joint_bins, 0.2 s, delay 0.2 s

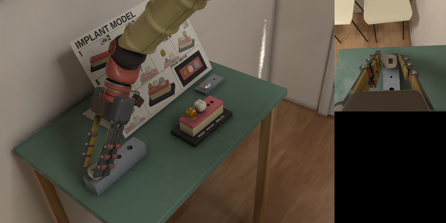R joints -12 68 27 39 49 49 -113, 769 325 77, -1 58 -81, 100 2 0, 44. Torso joints 417. Camera 170 646 747, 55 -54 -64, -74 -66 -9

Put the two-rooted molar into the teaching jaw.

128 128 128 128 128 128 128 85 128
